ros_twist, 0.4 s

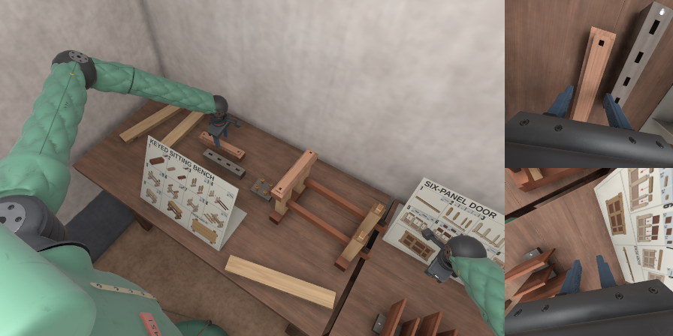R 823 -409 202, 14 0 -99, 99 0 14, 29. L 760 513 77, 0 -1 -100, -97 -26 1, 57. Base. Camera 234 -222 1193, 38 40 -83, 71 -70 -1

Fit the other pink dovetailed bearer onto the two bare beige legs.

right_twist: {linear: {x: 0.000, y: 0.000, z: 0.000}, angular: {x: 0.00, y: 0.00, z: 0.00}}
right_gripper: {position: 0.029}
left_twist: {linear: {x: -0.001, y: 0.022, z: -0.018}, angular: {x: 0.01, y: 0.00, z: -0.06}}
left_gripper: {position: 0.057}
cmd_vel: {linear: {x: 0.000, y: 0.000}, angular: {z: 0.000}}
